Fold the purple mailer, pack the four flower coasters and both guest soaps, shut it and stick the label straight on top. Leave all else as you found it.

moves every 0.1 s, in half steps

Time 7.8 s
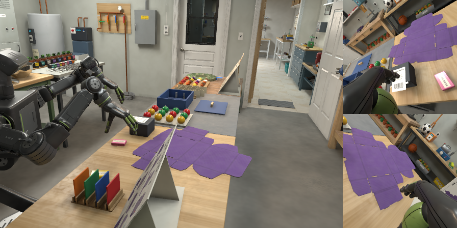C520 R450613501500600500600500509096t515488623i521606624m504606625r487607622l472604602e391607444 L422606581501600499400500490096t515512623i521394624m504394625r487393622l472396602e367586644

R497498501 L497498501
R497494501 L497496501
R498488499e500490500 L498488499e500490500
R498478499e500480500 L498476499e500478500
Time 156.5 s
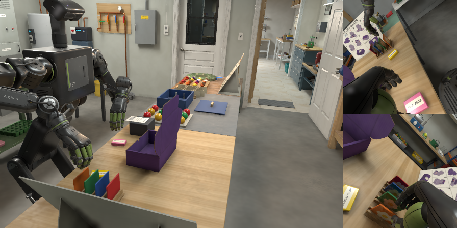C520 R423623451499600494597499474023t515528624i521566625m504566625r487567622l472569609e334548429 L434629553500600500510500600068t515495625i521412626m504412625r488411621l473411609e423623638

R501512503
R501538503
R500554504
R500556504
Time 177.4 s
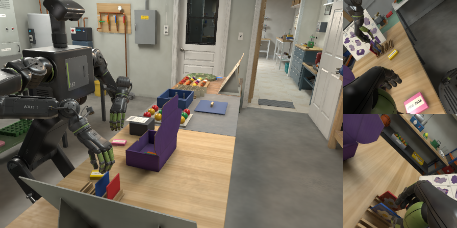C520 R443623445498600494597500475023t515528624i521566626m504566625r488566621l472569609e350561425 L434629553500600499510501600068t515495625i521412626m504412625r488411621l473411609e423623638

R499498502
R499502502500502500500
R499524502500506500500
R501546503500510500500
R501556503500508500500
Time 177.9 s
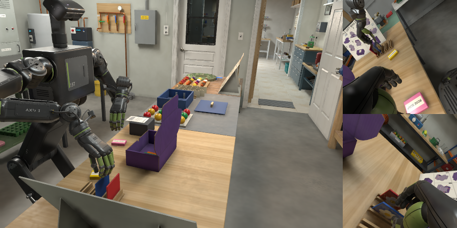C520 R443629445498600494596500471023t515528624i521566626m504566625r488566621l472569609e351563425 L434629553500600499510500600068t515495625i521412626m504412625r488411621l473411609e423623638

R499550502
R498528503
hold
hold
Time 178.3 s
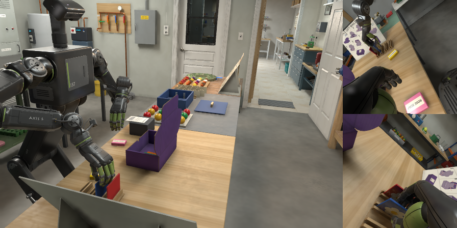C520 R443636445498600494595500469023t515528624i521566626m504566625r488566621l472569609e353566425 L434629553500600499510501600068t515495625i521412626m504412625r488411621l473411609e423623638

Rt500504500i500494500m500495500r500495500l500495500
R499498502
Rt500504500i500494500m500495500r500495500l500495500
Rt500504500i500494500m500495500r500495500l500495500
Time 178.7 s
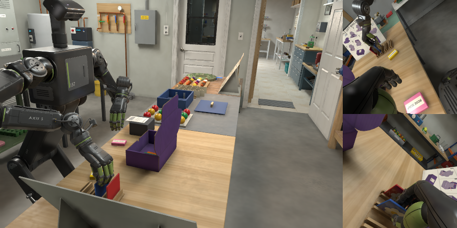C520 R443636445498600494595500469014t515532624i521560626m504560625r488561622l472563609e353566425 L434629553500600500510500600068t515495625i521412626m504412625r488411621l473411609e423623638

Rt500504500i500494500m500495500r500495500l500495500
Rt500504500i500494500m500495500r500495500l500495500
Rt500504500i500493499m500495500r500495500l500495500
Rt500504500m500495500r500495500l500495500
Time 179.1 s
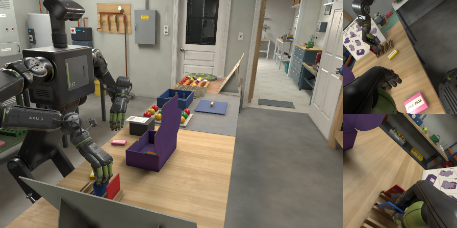C520 R443636445498600494595500469004t515536624i521554626m504555626r488555622l472557609e352566425 L434629553500600499510500600068t515495625i521412626m504412625r488411621l473411609e423623638

Rt500504500i500499499m500495500r500495500l500495500
Rt500504499i500496499m500499499r500493500l500494500
Rt501511496i499493498m500498498r500498499l500495500
Rt502517493i499490496m500497497r501496498
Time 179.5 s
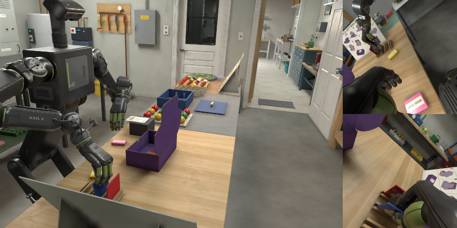C520 R443636445498600494595500470002t515536624i521552626m504553625r487553623l472551610e353566425 L434629553500600499510501600068t515495625i521412626m504412625r488411621l473411609e423623638

Rt502518493m500496498r501495498
Rt502518493i499490496m500495498r501496498l501498499
hold
hold
R498464503
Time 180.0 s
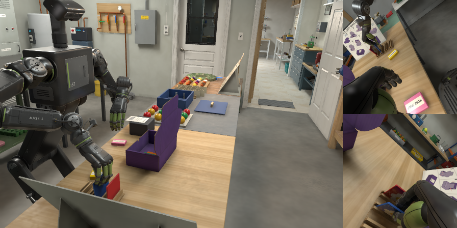C520 R443636445498600494595500470000t515537624i521552626m504553625r488552622l472551609e353566425 L434629553500600499510500600068t515495625i521412626m504412625r488411621l473411609e423623638

R499428502
R499402502
R500402504i499489496r500498499
R505412515499494502500
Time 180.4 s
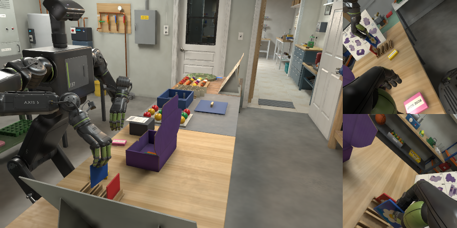C520 R443618445498600494595500469000t516538624i520553626m504552625r488551621l473549609e350561425 L434629553500600499510501600068t515495625i521412626m504412625r488411621l473411609e423623638

R513428529498484503500
R526454550496470507500t501516494i500487494
R536476571495460509500e568528496
R543492587494452510500e588532502
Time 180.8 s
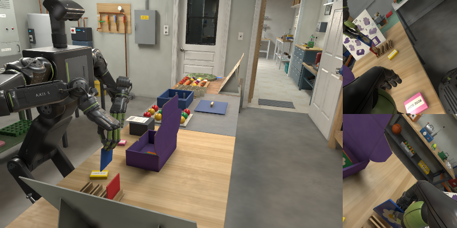C520 R448608455495599491599504489000t516538624i521553626m504552625r487551621l473549609e359564425 L434629553500600500510500600068t515495625i521412626m504412625r488411621l473411609e423623638

R546500593493448512500e600534509
R545502595493446512500e605530516
R545502595494446510500
R545502595496446511500
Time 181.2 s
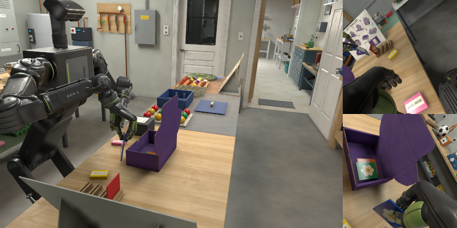C520 R458608475492598483595513528000t516538624i521553626m504552625r487551621l473549609e381571428 L434629553500600500510500600068t515495625i521412626m504412625r488411621l473411609e424623637

R544502594496448511500
R543504596494448510500t500516494i499487495r500499500
R545502595494446510500
R545502595494446510500
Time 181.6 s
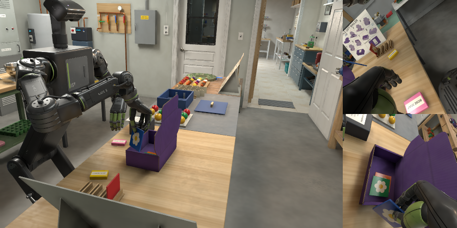C520 R470609497492596474571524566000t516538624i522553626m504552625r487551622l473549609e404574438 L434629553500600500510500600068t515495625i521412626m504412625r488411621l473411609e424623637

R542502593494448510500
R540508589493450512500
R537516581491454511500
R528538561488464512500
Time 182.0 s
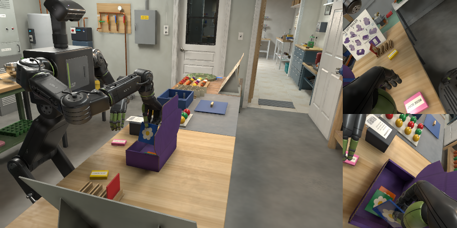C520 R479613515494593465541535585000t516538624i522553626m504552625r487552622l473549609e423574455 L434629554500600499510501600068t515495625i521412626m504412625r488411621l473411609e424623637

R517558541484474511500t499516494r501497499
R506578520479486511500
R500588507476494509500e518518544
R497578501482496506500
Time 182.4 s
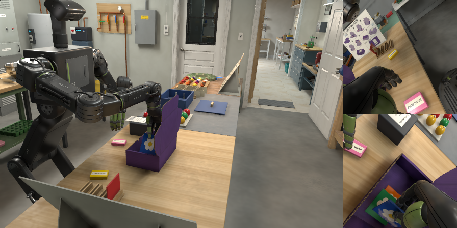C520 R480630519489586450529551581000t516538624i522553626m504552625r488551622l473549609e430577467 L434629554500600499510501600068t515495625i521412626m504412625r488411621l473411609e423623638

R498556499492498502500t499512496i498491497m500497499r500498499
R497528498t500504499i499497499m500499500r500499500
R497502498t500499500i500501500m500501500r500501500l500501500
R498490496t500497500i501503500m500503500r500504500l500504500
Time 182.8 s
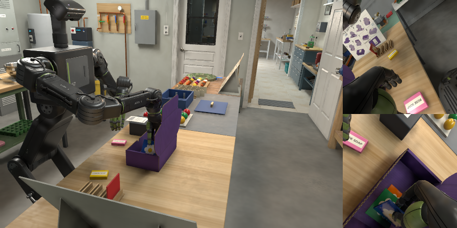C520 R480635518489585448528553580003t516536624i522554626m504553626r488552622l473549609e430580469 L434629554500600499510501600068t515495625i521412626m504412625r488411621l473411609e423623638

R498490496t500495500i501505500m500505500r500505500l500505500
Rt500488500i500516500m500514500r500514500l499515501
Rt500491500i499512499m500512500r500511500
Rt499495500i499508499r500509500l499511500
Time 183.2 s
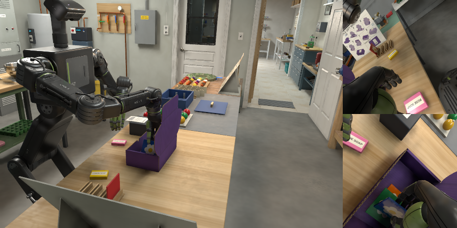C520 R480634518489585448528553580026t516526624i521567626m504566625r488564622l472564610e430579469 L434629554500600499510501600068t515495625i521412626m504412625r488411621l473411609e423623638

Ri499501499r500504500l500507500
hold
Rt500501500
R497498498
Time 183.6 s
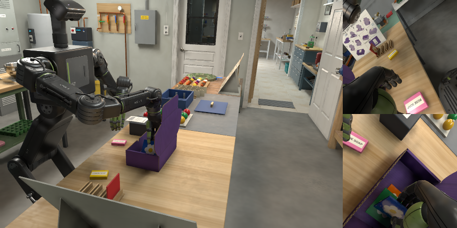C520 R480634518489585448528553580026t515526624i521567625m504567625r488567622l472569610e430579469 L434629554500600499510501600068t515495625i521412626m504412625r488411621l473411609e423623638

hold
R497498498
hold
hold
hold
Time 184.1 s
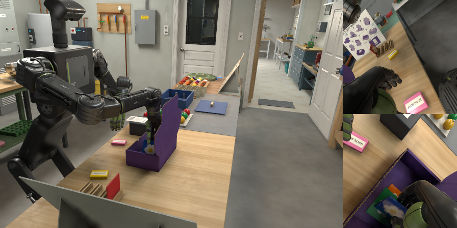C520 R480634518489585448528553580025t515527624i521567625m504567625r488567622l472569610e429579468 L434629554500600499510501600068t515495625i521412626m504412625r488411621l473411609e423623638

R502516513
R508536526
R507546527
R505542522
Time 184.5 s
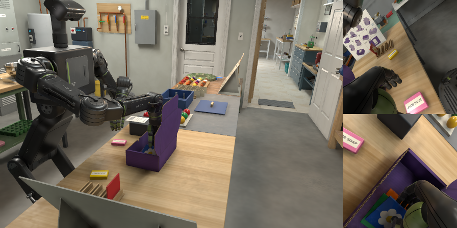C520 R482642523489585448528553580025t515527624i521567625m504567625r488567622l472569610e430582473 L434629554500600499510501600068t515495625i521412626m504412625r488411621l473411609e423623638

R506530525
R507514530
R508488533
R508462528
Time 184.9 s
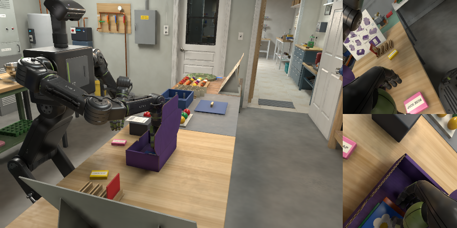C520 R484643529489585448528553580025t515527624i521567625m504567625r488567622l472569610e432584480 L434629554500600499510501600068t515495625i521412626m504412625r488411621l473411609e423623638

R505432515
R497412501501502498500
R490416478501506498500e502458466
R482436456502510497500
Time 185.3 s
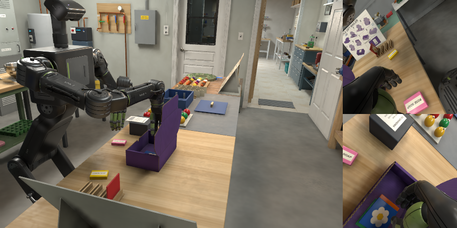C520 R483627527489585449531552580025t515527624i521567625m504567625r488567622l472569610e434577477 L434629554500600499510501600068t515495625i521412626m504412625r488411621l473411609e423623638

R473462432503516495500
R466482414504520493500
R462494405504522493500
R458498402504522493500
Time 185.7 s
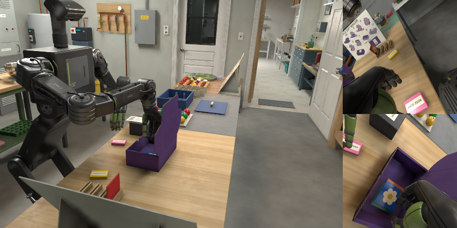C520 R476624509487588453545547576025t515527624i521567625m504567625r488567622l472569610e425576459 L434629554500600499510501600068t515495625i521412626m504412625r488411621l473411609e423623638

R458498402504524493500
R460496403505524491500
R461498402505524491500
R461498402504524493500e417486433
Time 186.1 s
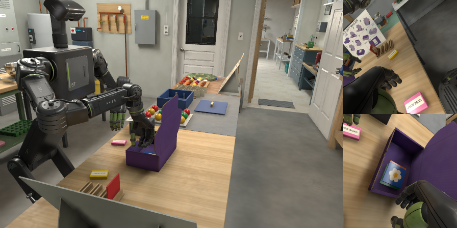C520 R468624488485590460561541568025t515527624i521567625m504567625r488567622l472569610e408577442 L434629553500600499510501600068t515495625i521412626m504412625r488411621l473411609e423623638

R460496403504522493500e414484441
R460496403502522492500
R460498403502524492500
R460498403505524491500
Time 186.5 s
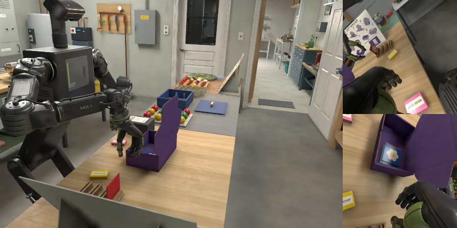C520 R459623467484592465575535557025t515527624i521567625m504567625r488567622l472569610e388573431 L434629553500600499510501600068t515495625i521412626m504412625r488411621l473411609e423623638

R463496407505524491500
R466496414505524491500
R470496426505528491500
R477498437506534487500i500501500m500499500
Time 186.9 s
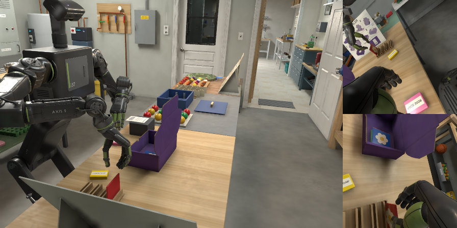C520 R452623449484595473587526542025t515527624i521567625m504567625r488567622l472569610e370569426 L434629553500600499510501600068t515495625i521412626m504412625r488411621l473411609e423623638

R487496452508542484500i500499500
R493496465509550482500i500501500
R500496481510556480500t500505499i500498500m500499499
R503496490511560478500t501500500i500501500m500499500r500499500l500499500
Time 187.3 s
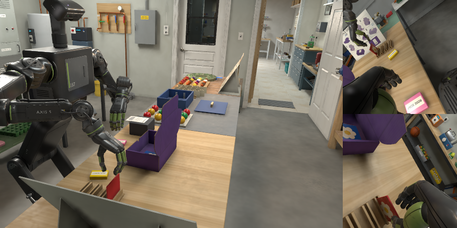C520 R451623442490598485599511507023t515529624i521567625m504566625r488567622l472569610e360566425 L434629553500600499510501600068t515495625i521412626m504412625r488411621l473411609e424623638

R508496495511560478500t500505499i500498500m500498500
R507498497512556479500t501509498i500496499m501497499
R503498499508536486500t501513497i500493499m501496499
Rt500496501i500500501m500502500
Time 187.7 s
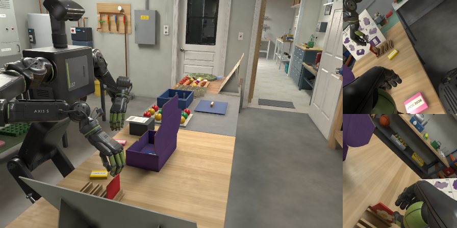C520 R453623441499600494597500474009t516538622i521562624m504562624r488566622l472568610e358566425 L434629553500600500510500600068t515495625i521412626m504412625r488411621l473411609e424623638

Ri500503501
hold
hold
hold
R500498504
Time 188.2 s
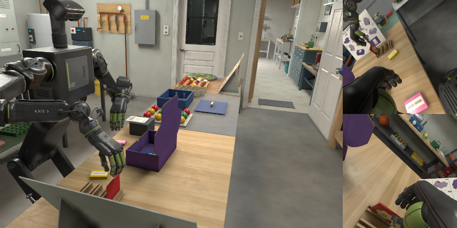C520 R453623441499600494597500474023t515528624i521566625m504566625r488566622l472568610e358566425 L434629553500600499510500600068t515495625i521412626m504412625r488411621l473411609e424623638

R500498507
hold
hold
hold
R498522503500502500500
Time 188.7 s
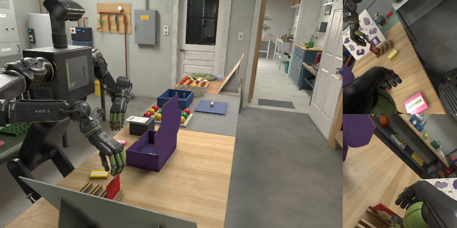C520 R453623442499600494597500475023t515528624i521566625m504566625r488566622l472568610e358567425 L434629553500600499510501600068t515495625i521412626m504412625r488411621l473411609e424623638

R500548504500504500500
R500556504
R498548503e508512502
R499528502e504502500
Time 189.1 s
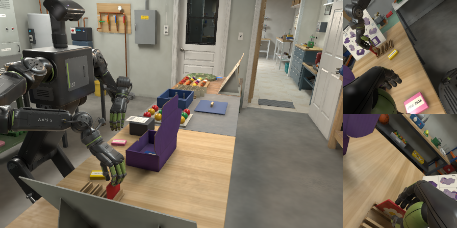C520 R453634442498600494596500473023t515528624i521566625m504566625r488566622l472568610e359570425 L434629553500600499510500600068t515495625i521412626m504412625r488411621l473411609e424623638

hold
R498498503
Rt500505500i500495500m500496500r500494500l500494500
hold
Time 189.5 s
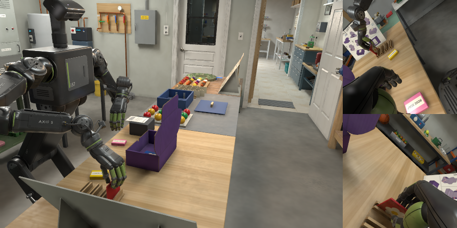C520 R453636442498600494596500473022t515529624i521565625m504566625r488565622l472567610e360570425 L434629553500600499510500600068t515495625i521412626m504412625r488411621l473411609e423623638

Rt500505500i500495500m500495500r500494500l500494500
Rt500504500i500495500m500495500r500494500l500494500
Rt500504500i500495500m500495500r500494500l500494500
Rt500504500i500495500m500495500r500494500l500494500
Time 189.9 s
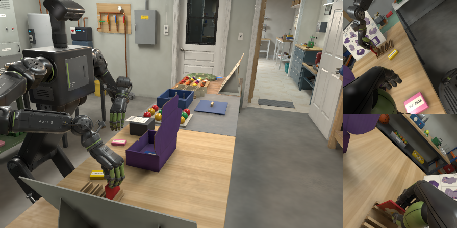C520 R453636442498600494596500473009t515535624i521558626m504559625r488557622l472559610e360570425 L434629553500600500510500600068t515495625i521412626m504412625r488411621l473411609e423623638

Rt500504500i500494500m500495500r500494499l500494499
Rt499504500i500494500m500495500
Rt499500500i500495500m500495500r500499499
Rt500503499i500497499m500499500r500499499l500497500
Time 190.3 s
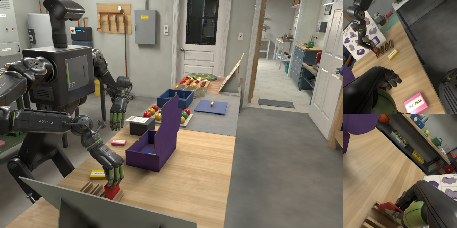C520 R453636442499600494596500473003t515537625i521554626m504554626r487553622l472553609e360570425 L434629553500600499510500600068t515495625i521412626m504412625r488411621l473411609e423623638

Rt501511496i500494497m500499498r500498499
Rt502517494i499492496m501498498
Rt502519493i499490496m501497498
Rr501498499l501499500
Rt502517494m500496498
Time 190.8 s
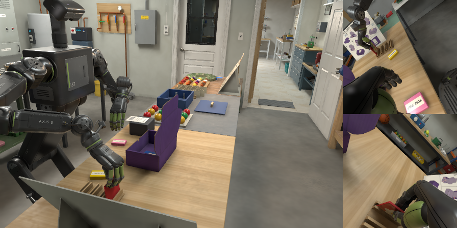C520 R453636442498600494596500473001t515538624i521554626m505554625r487553622l472551609e360570425 L434629553500600499510500600068t515495625i521412626m504412625r488411621l473411609e423623638

hold
hold
R499460502
R499424502
R501402503
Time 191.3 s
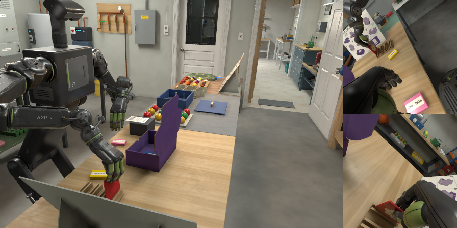C520 R453631442499600494596500473000t516538624i521554626m504554625r488553621l472551609e359568425 L434629553500600500510500600068t515495625i521412626m504412625r488411621l473411609e423623638

R498402503
R499416509498490503500i499488495m500497499r500499500
R500436516497478505500
R502456527495462509500
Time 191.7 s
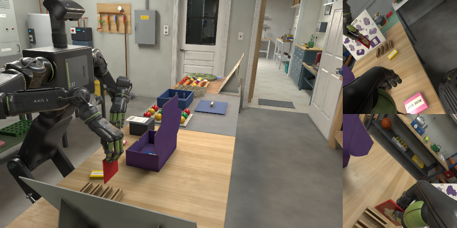C520 R453612443498600493598501478000t516539624i521554626m504554625r488552621l473550609e358564425 L434629553500600499510501600068t515495625i521412626m504412625r488411621l473411609e423623638

R503470537493448512500
R504482547492438514500
R506492555493436515500
R513498564494440513500
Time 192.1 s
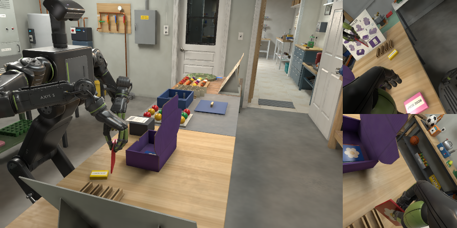C520 R454607453492599485597511523000t516539624i521554626m504554625r488552621l473550609e365565425 L434629553500600500510500600068t515495625i521412626m504412625r488411621l473411609e423623638

R518502571493446512500e566510507
R525502578494454510500e574514512
R530500586495460509500e582520519
R534502595496464507500e593518528
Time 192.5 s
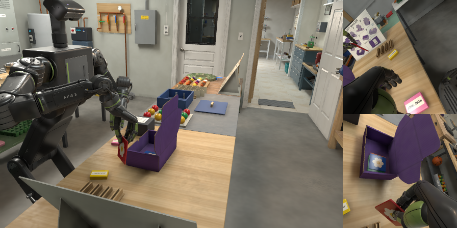C520 R459608469491597477581520555000t516539624i521554626m504554625r488552621l473550609e381568427 L434629553500600499510500600068t515495625i521412626m504412625r488411621l473411609e423623638

R538504600496468507500
R539504601496468507500
R541502602496468507500
R539504601496466507500
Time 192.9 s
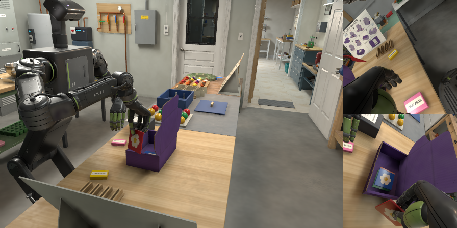C520 R467609487492596473566526571000t516539624i521554626m504554625r488552621l473550609e403571437 L434629553500600499510501600068t515495625i521412626m504412625r488411621l473411609e424623637

R539504601496466507500
R538504600497468505500
R535510596494470506500
R529530576489474507500
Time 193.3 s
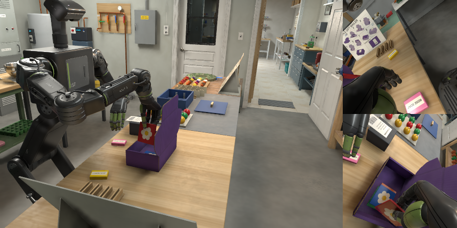C520 R476610509494594468545532583000t516539624i521554626m504554625r488552621l473550609e421572453 L434629553500600499510501600068t515495625i521412626m504412625r488411621l473411609e424623638

R521552555485480510500e547504566
R510576530479488511500
R503588511475492511500
R496582502481496507500
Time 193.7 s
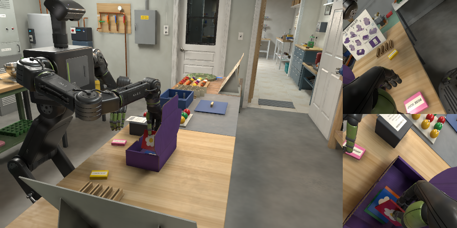C520 R480626519490587452530549582000t516539624i521554626m504554625r488552621l473550609e430575466 L434629554500600499510501600068t515495625i521412626m504412625r488411621l473411609e423623638

R497558501492498502500t500512496i500491497m500498499
R497528498t500504499i500497499m500499500r500499500
Rt500499500i500501500m500501500r500501500l500501500
R497494498500500500500t500497500i499503500m500503500r500504500l500504500
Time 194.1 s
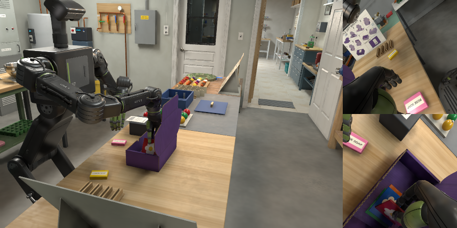C520 R480634518489585448528552580002t516538625i521555626m504554625r488552622l473550609e430579468 L434629554500600499510501600068t515495625i521412626m504412625r488411621l473411609e423623638

R497492498t500495500i499505500m500505500r500505500l500505500
R498492499t500488500i500515500m500512500r500510500l500518500
Rt500491500i500511499r500509500l500515500
Rt499494500i501506499m500507500r500509500
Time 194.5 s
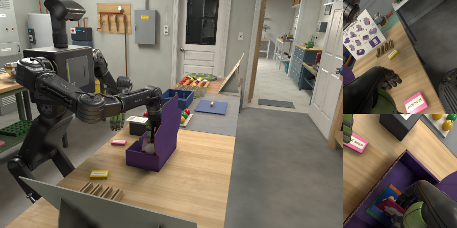C520 R480633518489585448528553580023t516528625i521567626m504565625r488562622l473565609e430578468 L434629554500600499510501600068t515495625i521412626m504412625r488411621l473411609e423623638

Rl500504500
Rr500503500
hold
R497498498
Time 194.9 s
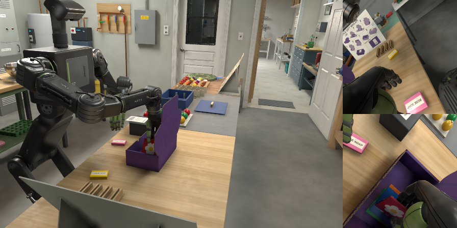C520 R480633518489585448528553580026t515527625i521567625m504567625r488567622l473569609e430578468 L434629554500600499510501600068t515495625i521412626m504412625r488411621l473411609e423623638

R498498496
hold
hold
hold
R502518513
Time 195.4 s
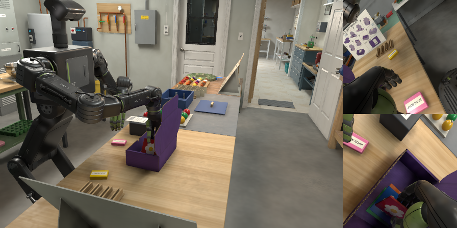C520 R480633518489585448528553580026t515527625i521567625m504567625r488567622l473569609e430578468 L434629554500600499510501600068t515495625i521412626m504412625r488411621l473411609e423623638

R506536525
R507546527
R507542523
R505530526
